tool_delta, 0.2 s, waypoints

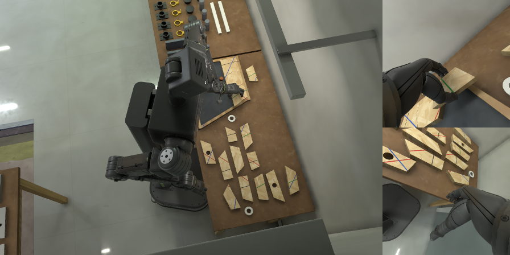R -27 1552 310, -32 95 5, 93 32 -16, 81, tips 13 -10 103, 18 89 104, 3 90 105, -11 90 102, -24 88 86. L 214 1573 824, 25 97 5, -95 26 -19, 43, tips 13 -10 105, 20 -66 105, 6 -66 105, -8 -36 47, -18 -35 43. Base. Camera 1645, -2 93 38, 100 3 0

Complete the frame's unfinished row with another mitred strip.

R500500500500500500500i500500500m500500500r500500500 L476515509502500502486t503463489i498520496m499519494r500501500l500500500 B500500500
